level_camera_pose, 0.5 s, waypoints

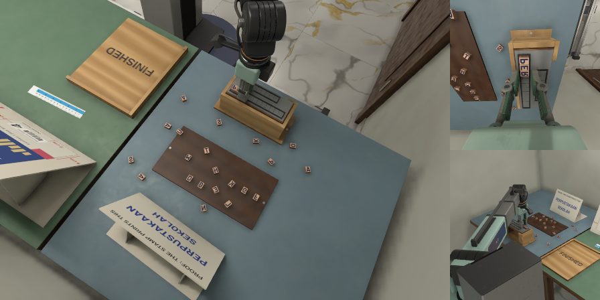R 99 636 422, 0 100 0, 50 0 86, 22. Camera 743, 7 92 37, 100 -7 0
R525659355500600500550500586022

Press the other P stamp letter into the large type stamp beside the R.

R534654340500600500523500597028
